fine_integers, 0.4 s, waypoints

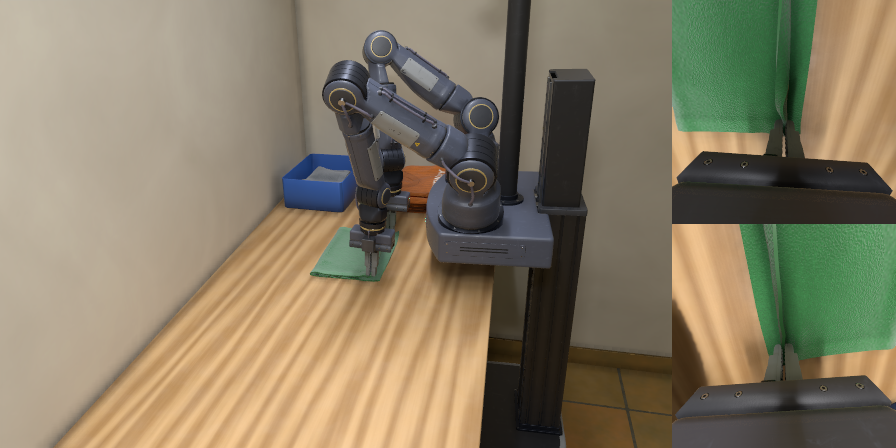R 300 -101 26, 2 0 -100, 100 -9 2, 3. L 313 157 25, 5 0 -100, -99 10 -5, 4. Base. Camera 47 1543 809, 23 -88 -41, -97 -23 -5
30035,-10092,2567,23111,21094,234,313,31304,15746,2468,-20866,22990,-561,383,0,0,0

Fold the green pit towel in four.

29985,-10185,2272,23194,21148,65,715,31176,15777,2259,-20993,22925,-479,0,-10,-53,-3
